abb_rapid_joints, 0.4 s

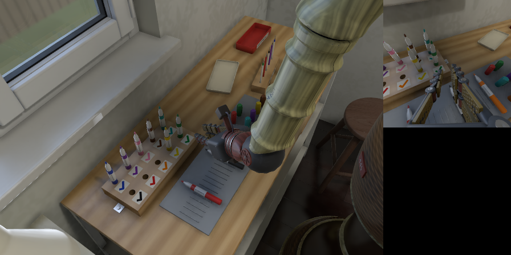R joints -14 20 75 74 -112 48 -14, 591 -52 94, 56 -57 -61, -70 -71 2, 19. Torso joints 350. Camera 463 476 755, 19 -63 -76, -97 -23 -6
MoveAbsJ [-14.3,19.6,75.0,74.3,-112.0,47.8,-14.1], vmax, fine, tool0;
g_MoveTo 19.4;
Set_torso [349.9];

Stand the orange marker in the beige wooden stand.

MoveAbsJ [-4.9,14.4,70.2,82.2,-110.9,28.8,-23.6], vmax, fine, tool0;
